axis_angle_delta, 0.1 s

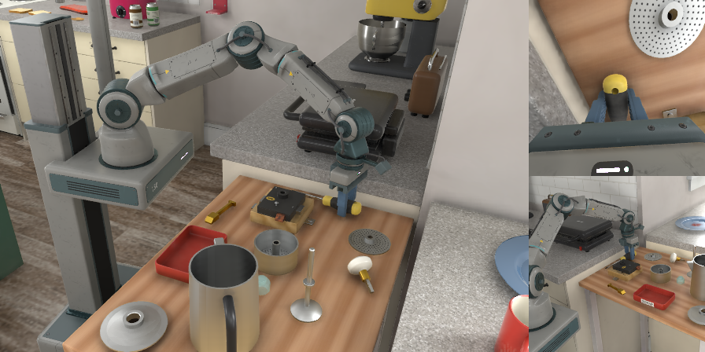R 694 -58 855, 3 -2 -100, -37 -93 0, 32. Base. Camera 737 -1060 1493, -22 84 -49, 96 26 3

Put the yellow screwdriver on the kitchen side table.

position: 0.0 0.0 -0.1; rotation: -0.46 -0.87 0.18 0.7; gripper: 4.3
base: 0.0 0.0 0.0
